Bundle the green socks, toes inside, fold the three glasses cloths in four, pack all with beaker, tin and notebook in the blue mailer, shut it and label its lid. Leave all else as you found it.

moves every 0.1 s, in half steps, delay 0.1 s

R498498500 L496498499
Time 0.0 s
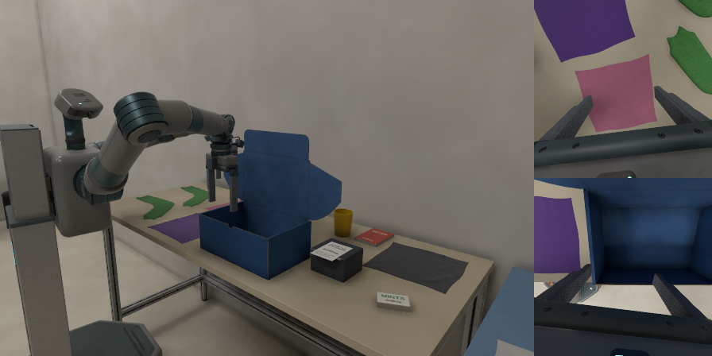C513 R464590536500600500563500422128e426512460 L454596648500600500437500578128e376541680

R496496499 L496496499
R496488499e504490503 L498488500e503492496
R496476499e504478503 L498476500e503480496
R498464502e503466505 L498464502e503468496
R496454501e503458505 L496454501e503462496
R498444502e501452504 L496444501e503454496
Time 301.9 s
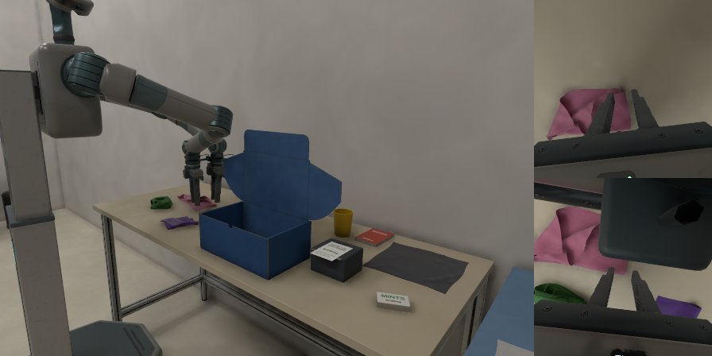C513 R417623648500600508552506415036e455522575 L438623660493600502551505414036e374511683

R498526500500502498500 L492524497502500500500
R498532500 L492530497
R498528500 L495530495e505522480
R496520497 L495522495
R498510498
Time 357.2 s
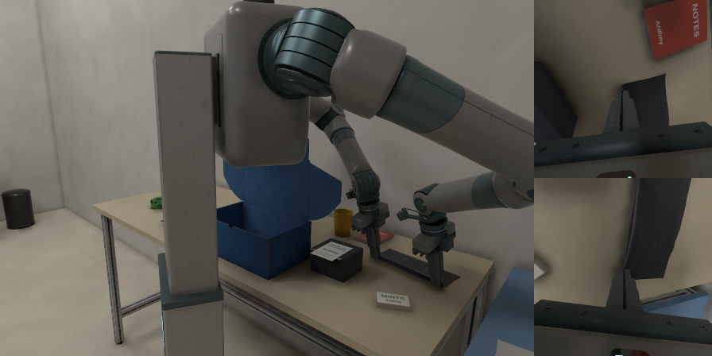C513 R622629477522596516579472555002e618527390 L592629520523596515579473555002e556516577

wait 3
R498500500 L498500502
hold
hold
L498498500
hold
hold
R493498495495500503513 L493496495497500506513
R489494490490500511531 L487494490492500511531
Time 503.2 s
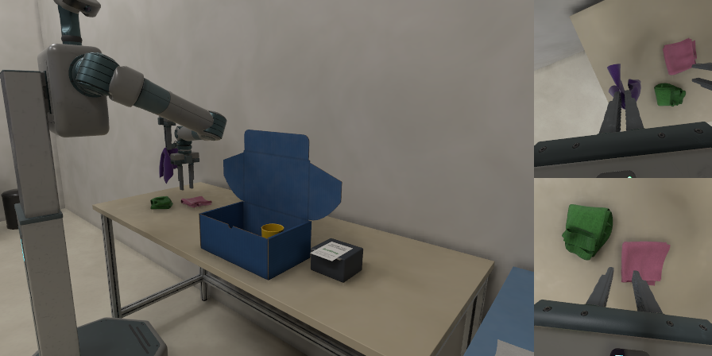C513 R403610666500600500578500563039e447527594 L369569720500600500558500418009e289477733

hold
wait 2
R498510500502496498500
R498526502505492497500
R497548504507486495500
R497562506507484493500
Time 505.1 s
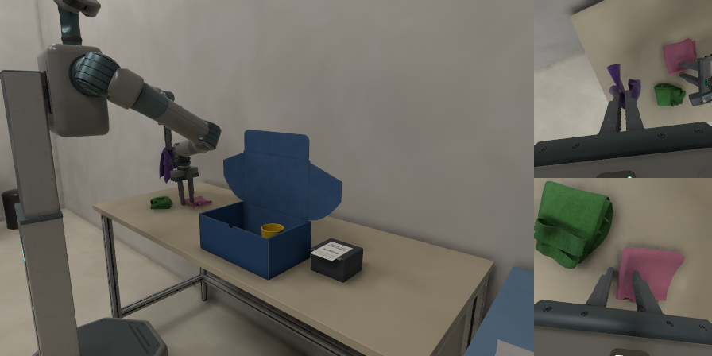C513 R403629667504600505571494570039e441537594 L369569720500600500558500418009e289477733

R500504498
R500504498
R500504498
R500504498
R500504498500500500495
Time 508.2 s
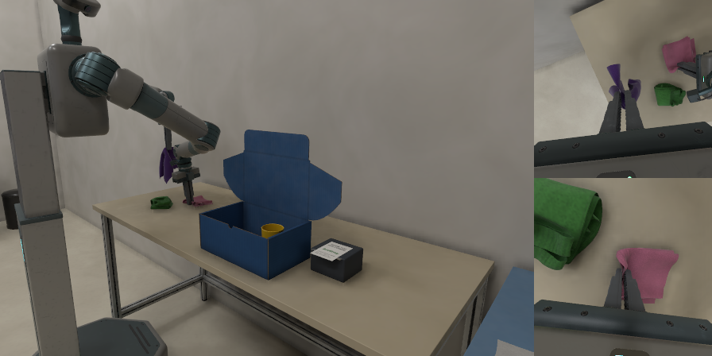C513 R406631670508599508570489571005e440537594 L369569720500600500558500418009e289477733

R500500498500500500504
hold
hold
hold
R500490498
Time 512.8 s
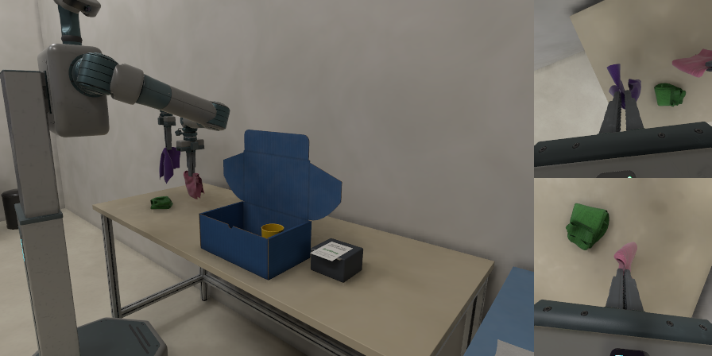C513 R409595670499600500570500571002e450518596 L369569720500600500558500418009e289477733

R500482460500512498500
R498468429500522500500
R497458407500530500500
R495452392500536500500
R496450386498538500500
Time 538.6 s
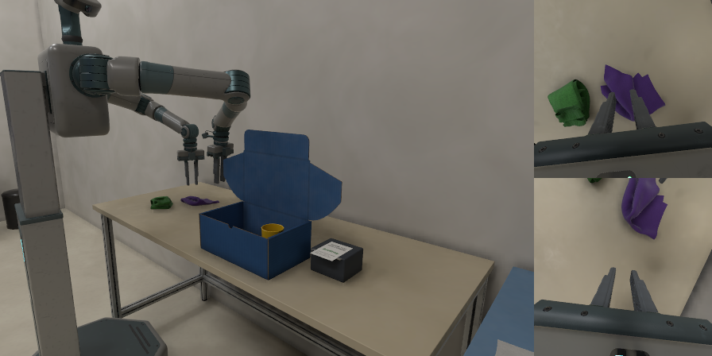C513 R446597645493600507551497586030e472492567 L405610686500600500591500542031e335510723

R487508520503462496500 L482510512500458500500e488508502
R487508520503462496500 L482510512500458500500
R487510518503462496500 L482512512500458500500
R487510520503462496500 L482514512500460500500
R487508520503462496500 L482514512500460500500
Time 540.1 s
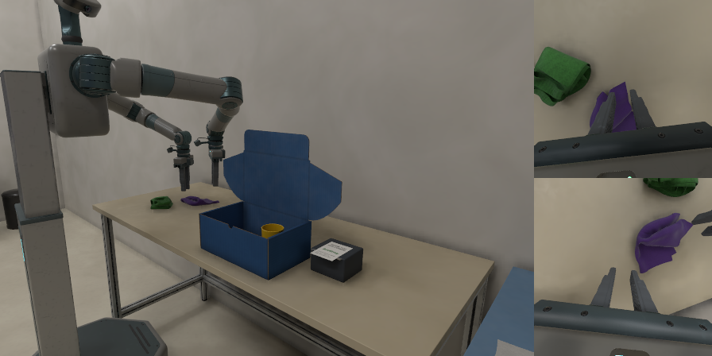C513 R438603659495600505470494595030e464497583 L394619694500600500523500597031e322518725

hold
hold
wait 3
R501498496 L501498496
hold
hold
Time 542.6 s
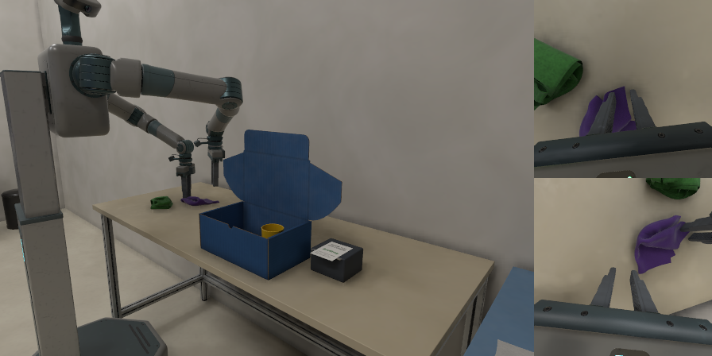C513 R438603659495600506468493594030e464497583 L396630694499600498521502598031e325524721

L500504498
L500504498
L500504498
L498506498500500500497
R500500498 L499504496
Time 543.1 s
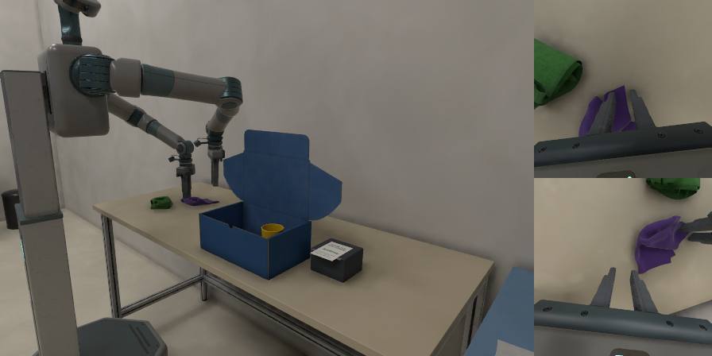C513 R438603659495600506468493594030e464497583 L396631694499600498521502598028e325525721

L497504495500500500496
L497504493
L497504493500500500497
hold
L497504493500500500496
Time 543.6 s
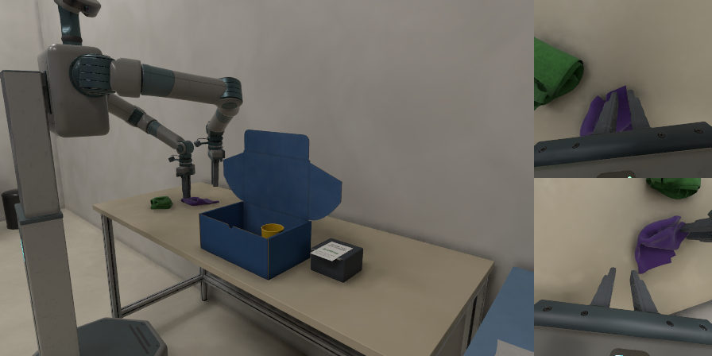C513 R438603659495600506468493594030e464497583 L396631694499600497521503598021e325525721

hold
L497504493500500500497
L497504493
L497504492498500500496
L495504491
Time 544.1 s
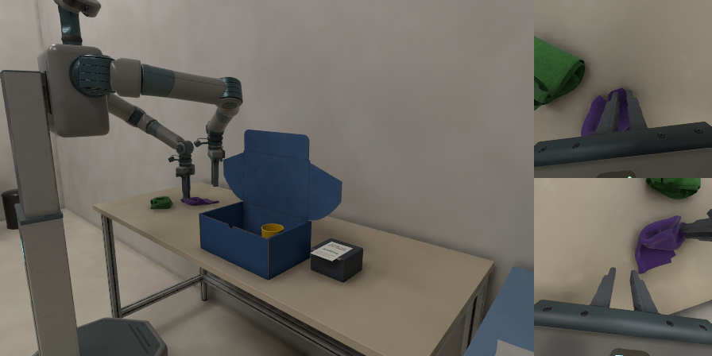C513 R438603659495600506468493594030e464497583 L396631693499600497521503598012e325525721

L495504493498500502497
L495504493
L500498498500500500500
hold
hold
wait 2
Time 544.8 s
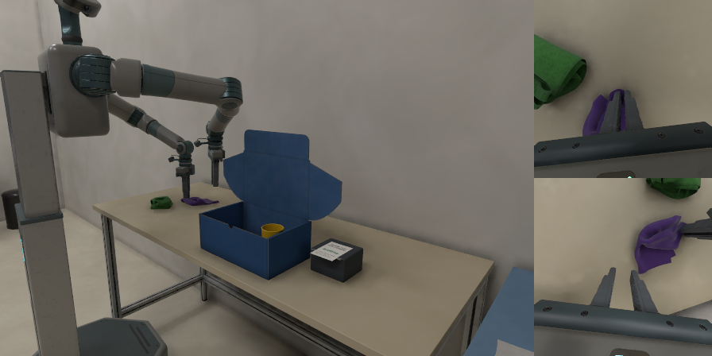C513 R438603659495600506468493594030e464497583 L396631692499600496521504598008e325525721

L498498498500500500497
hold
L499500496500500500497
L497502493
L497502492
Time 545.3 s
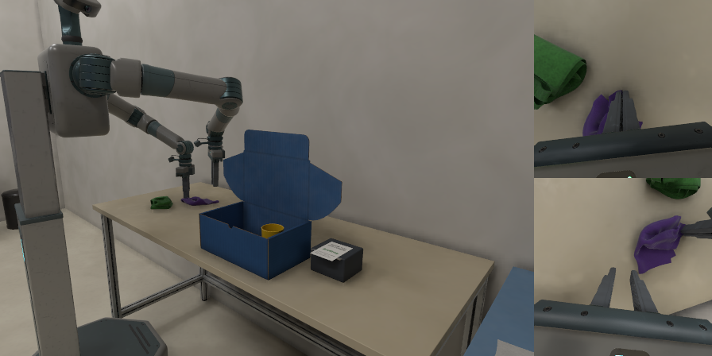C513 R438603659495600506468493594030e464497583 L396631692499600496521504598002e325525721

L497502492500500500506
hold
hold
L499500496
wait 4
R495500503500494500500 L493490493503500496500
R490504511500486498500 L487476492505498493500
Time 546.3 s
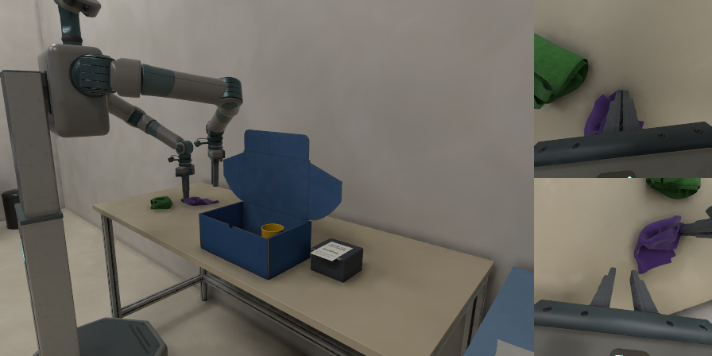C513 R438603659495600506468493594030e464497583 L396631691499600496521504598002e324525721

R483510522498476498500 L480458487508498487500
R477514531499470496500 L474446484510496483500
R470516542497466495500 L471448480510496483500
R465516549497464493500 L469456477508494485500
R459518557497464495500 L469468475504494486500
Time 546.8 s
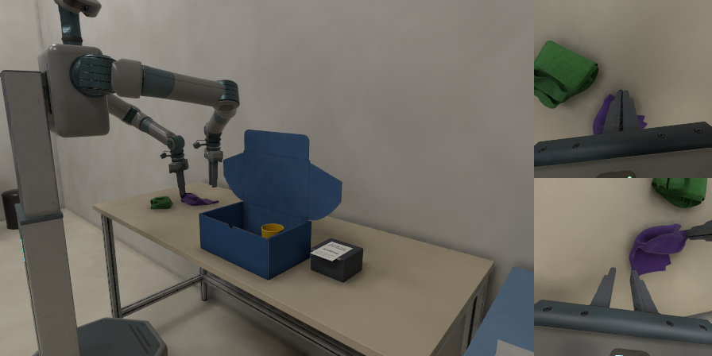C513 R434606666497600503449496586030e458500593 L391622688510599503519495598002e314522725

R457520560497466495500e439524570 L469474473504494486500
R457520560499466496500e435524573 L469480473504494486500
R455522560499468496500 L472482472504494486500
R455526556499468496500 L473486474504494488500
R458530555499470496500 L474490472504496488500
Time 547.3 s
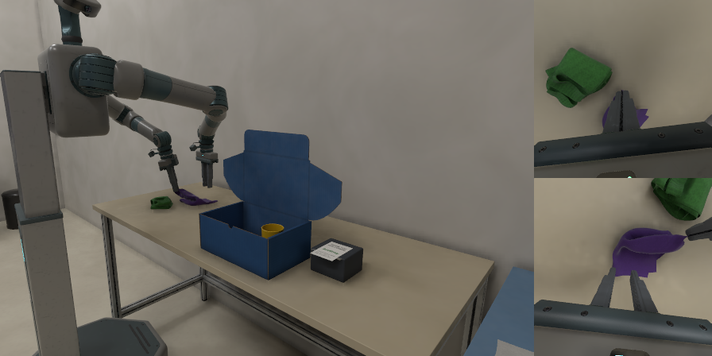C513 R424612680499600500428500569030e444506608 L384617683521598507513490599002e305523726

R460532551501472496500 L475492474504496488500
R463530545500474498500 L477494476504496488500
R471524534500480498500 L482494481501496490500
R480516523500486498500 L488496486501498494500
R488508512 L493496491501500496500e496496501
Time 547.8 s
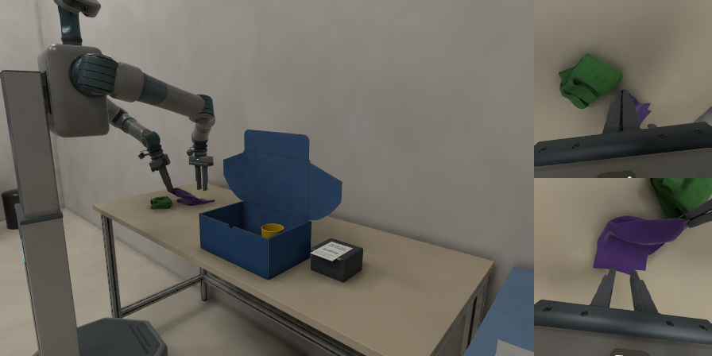C513 R416618691501600498416502554030e430513617 L379615679528595510509487599002e299526725

hold
hold
hold
hold
R492500499502498500500 L498498498504498499500
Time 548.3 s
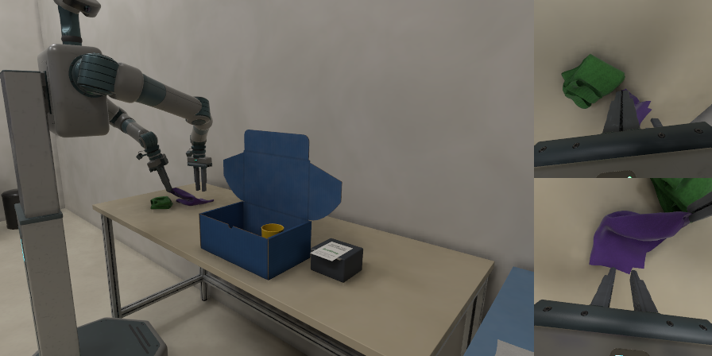C513 R415619692502600499415502552030e429514618 L379615678529595510509487599002e299526725

R484502500 L498498498507498497500
R471506502500496500500 L499500496511498495500
R461506502500494500500 L499500496515498492500
R455510504500494500500 L499500496520498491500
R457512504500494500500e467510515 L498498498520498491500
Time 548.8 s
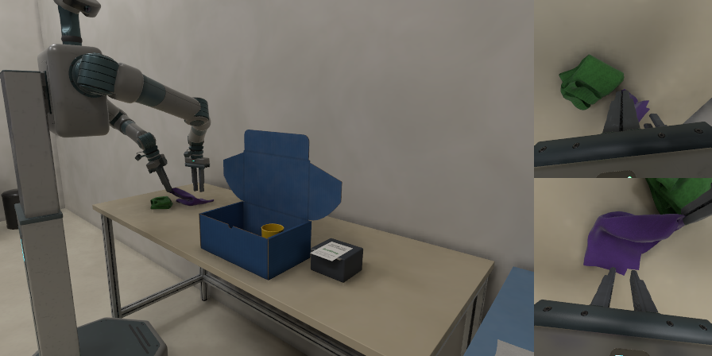C513 R410621693502600499413502550030e426515619 L379615678532593517507480598002e299530723

R467516503500494500500 L502496498517498492500
R477520503 L502496498513498494500
R488530500502496500500 L502496498511498495500
R492534499
R496532497 L500500498504500499500
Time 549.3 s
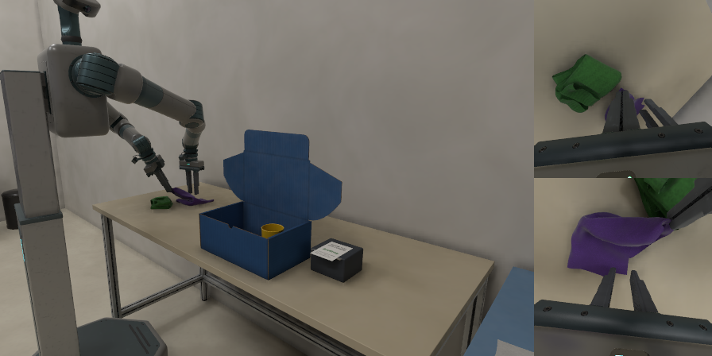C513 R404626694502600499411502546030e420520621 L379615678537589528504469595002e301534721

R498522498
R498512498
L498498498
hold
hold
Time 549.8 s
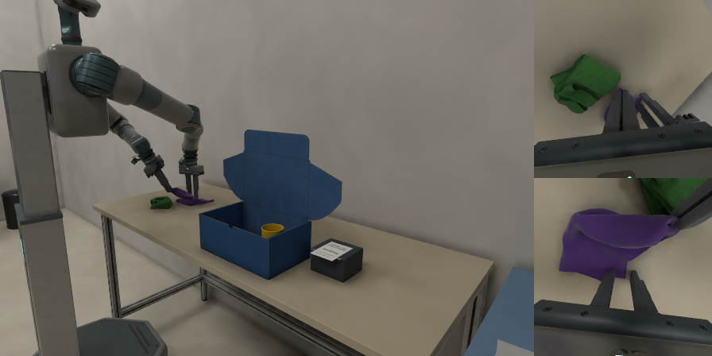C513 R404630695502600500411502546030e418522621 L379615678537588528504468595002e301534721

R499498496
R501500496
R501502496
R501504496
R498504498
R498506498
R499506496500500498496
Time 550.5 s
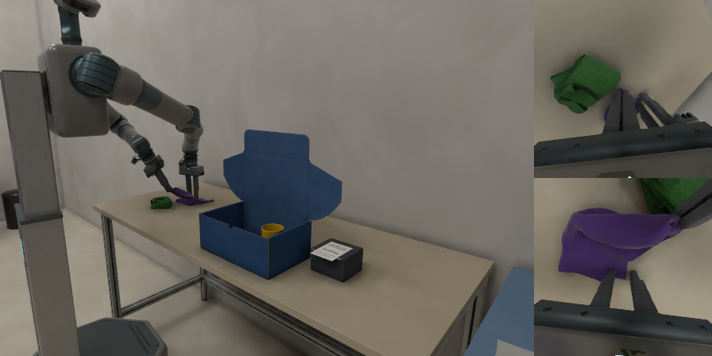C513 R404631695502600500411502546031e417523621 L379615678537588528504468595002e301534721

R501504496
R501504494498500498497
hold
R501504494500500500496
R503502494500500500500
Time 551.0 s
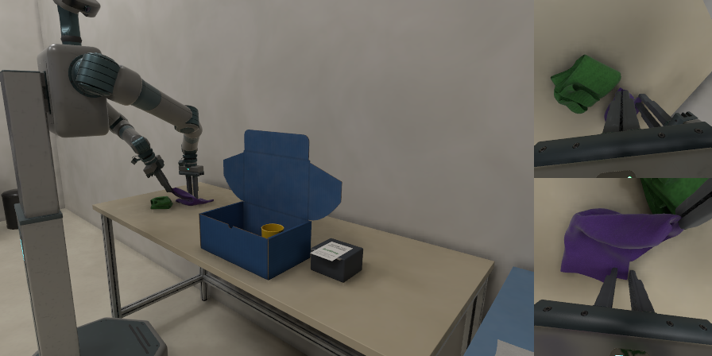C513 R404631694504600498411504546020e417523621 L379615678537588528504468595002e301534721

R503504494500500500497
R503504494
R503504492500500500497
R505504493500500498500
R503502492500500498496
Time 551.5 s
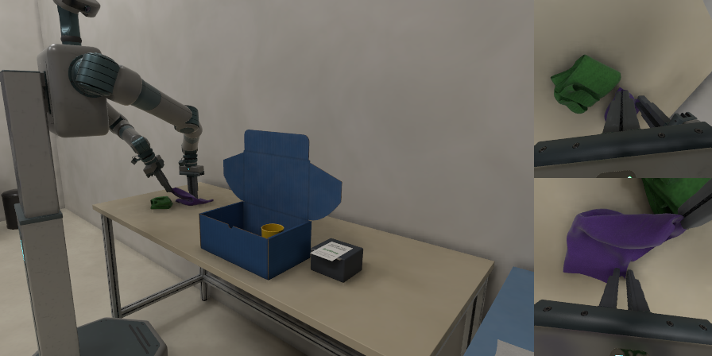C513 R405631694504600498411504546014e417523621 L379615678537588528504468595002e301534721

R503504492
R503504494498500498497
hold
R503504494498500498504
R503504494500500500500
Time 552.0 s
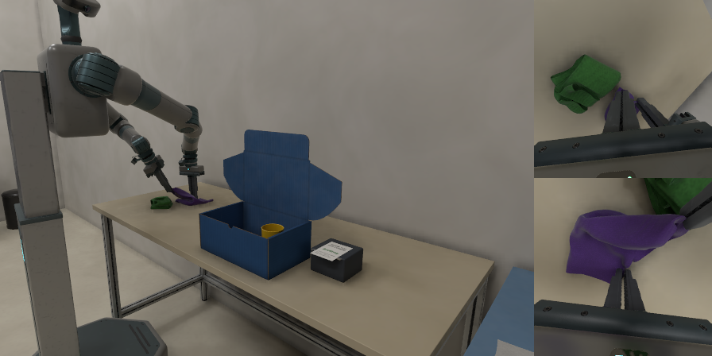C513 R406631694506600497411506546007e416523622 L379615678537588528504468595002e301534721

hold
R503504494500500500497
hold
R499504494500500500505
hold
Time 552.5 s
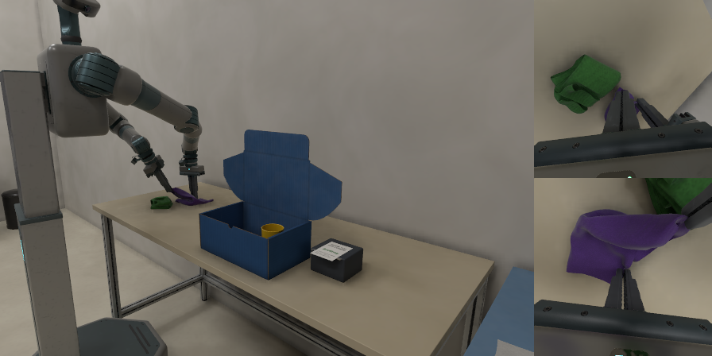C513 R406631694506600497411507546004e416523622 L379615678537588528504468595002e301534721

hold
R501502494502500500497
hold
hold
R499504496500500500505
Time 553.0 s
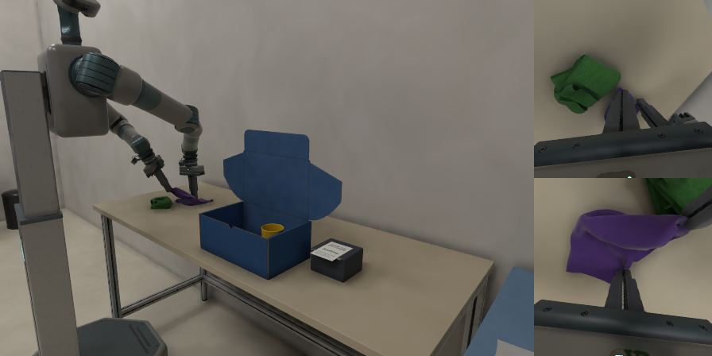C513 R406631693506600498411506546004e417523621 L379615678537588528504468595002e301534721

hold
hold
hold
hold
R501502496500500500497
R503502494
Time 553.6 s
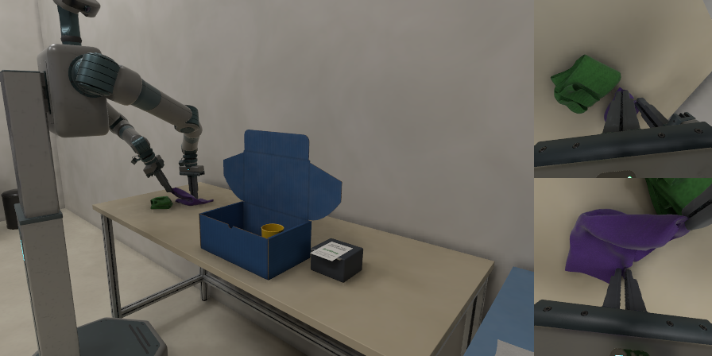C513 R406631693506600497411507546008e416523621 L379615678537588528504468595002e301534721

R503502494500500500497
R505500493
R505500493
R503500492502500500504
hold
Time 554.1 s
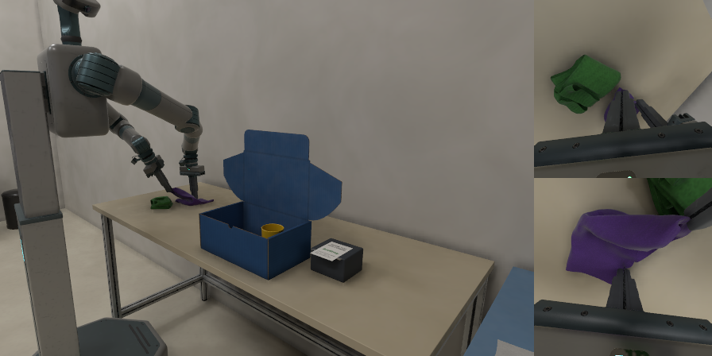C513 R407631693506600497411507546001e418522621 L379615678537588528504468595002e301534721

R501500496
hold
hold
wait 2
R503492494500504502500 L500496498
R505482493502506502500 L500494500500502500500
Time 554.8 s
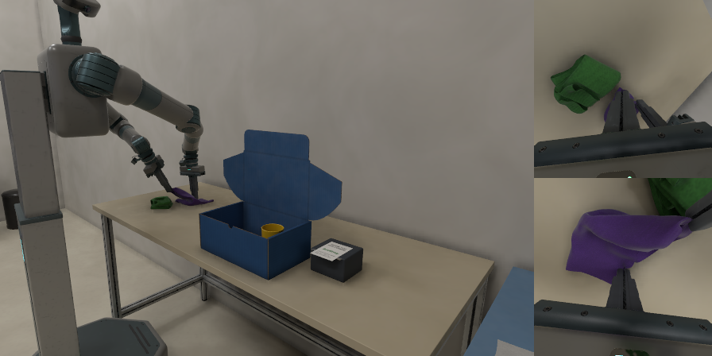C513 R407631693506600498411506546002e418522621 L379615678537588528504468595002e301534721

R509466491501510504500 L502490502
R514456490503514507500 L502488502498504500500
R514450490503516507500 L502486502498504500500
R514452488503514507500 L501486504498504500500
R509462491501512506500
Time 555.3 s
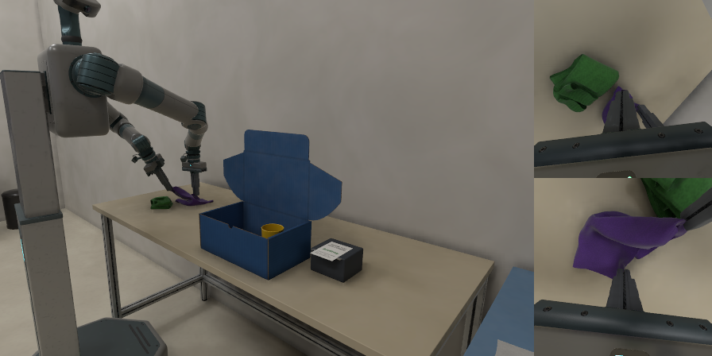C513 R410623692502600499416502554002e428516617 L379613679538589526506469595002e299531722

R507472493501508504500 L500492500498502502500
R503484494
R503492496500502500500
hold
R498498498
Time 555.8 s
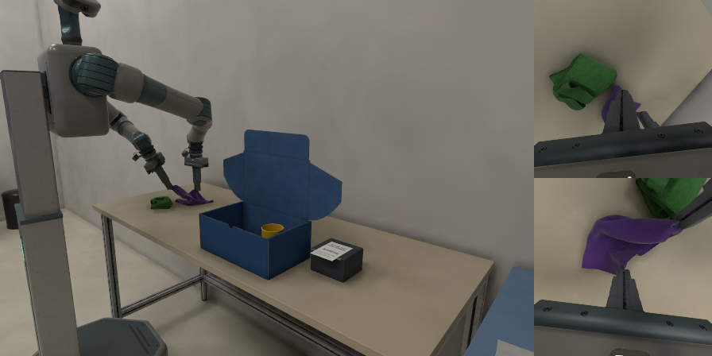C513 R411619691500600500418500558002e430514616 L379612680538589525508470595002e299530723

hold
R501498496 L500498498
R503492492502506500500 L502494500500502500500
R510484489502514500500e513488496 L503490505500506502500
R516474484500524500500e519480493 L505484509499510504500
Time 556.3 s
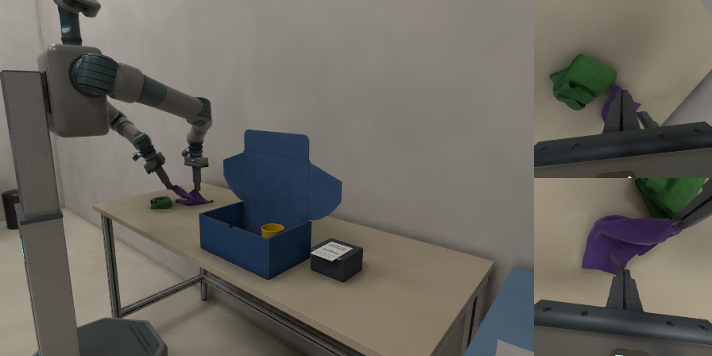C513 R411618690500600500420500559002e432514616 L380612680538589525508470595002e299529723

R523468479500532500500e528476486 L508478513497512506500
R526464475500538500500e533474483 L510474516497512506500
R528462476500540502500 L510472516497514506500
R528460476500540502500 L510472516497514506500
R528460476500540500500 L510472516497514506500
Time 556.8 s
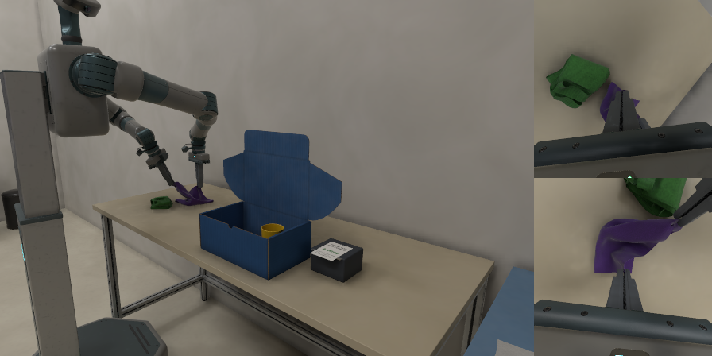C513 R417611687500600500438500578002e440507611 L381607683536591519519473594002e298521727

R528458476500540500500 L510472516495514505500
R524460473500540500500 L512470514495514507500
R524460471500540500500 L514470514497514508500
R522460471500540500500e527470482 L516468512497516508500
R522460471500542500500 L516468512497516508500e514456512
